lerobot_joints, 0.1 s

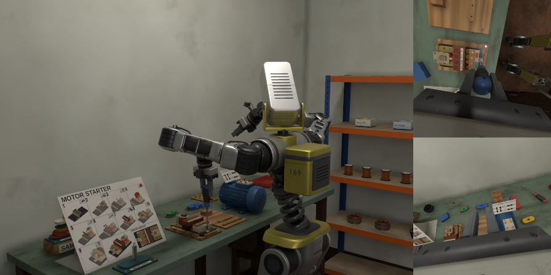R joints 123 74 -98 125 -110 72 55, 484 -291 420, 79 0 -62, 0 -100 0, 17. L joints 102 20 -108 101 -79 69 -19, 407 15 197, -1 -11 -99, -99 10 0, 32. Torso joints 468. Base. Camera -831 1449 717, 65 -75 -14, -76 -65 0
{"right_j1.pos": 122.7, "right_j2.pos": 73.5, "right_j3.pos": -98.3, "right_j4.pos": 124.8, "right_j5.pos": -110.5, "right_j6.pos": 71.8, "right_j7.pos": 55.3, "right_grip.pos": 15, "left_j1.pos": 102.2, "left_j2.pos": 19.9, "left_j3.pos": -107.8, "left_j4.pos": 100.7, "left_j5.pos": -78.9, "left_j6.pos": 69.0, "left_j7.pos": -18.6, "left_grip.pos": 29, "t1.pos": 468.4, "forward.pos": 0.0, "left.pos": 0.0, "turn_left.pos": 0.0}

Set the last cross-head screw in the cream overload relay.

{"right_j1.pos": 122.6, "right_j2.pos": 73.6, "right_j3.pos": -98.3, "right_j4.pos": 124.9, "right_j5.pos": -110.6, "right_j6.pos": 71.7, "right_j7.pos": 55.3, "right_grip.pos": 15, "left_j1.pos": 105.1, "left_j2.pos": 19.1, "left_j3.pos": -110.7, "left_j4.pos": 102.8, "left_j5.pos": -80.5, "left_j6.pos": 66.0, "left_j7.pos": 13.7, "left_grip.pos": 21, "t1.pos": 469.1, "forward.pos": -0.1, "left.pos": 0.0, "turn_left.pos": 0.0}
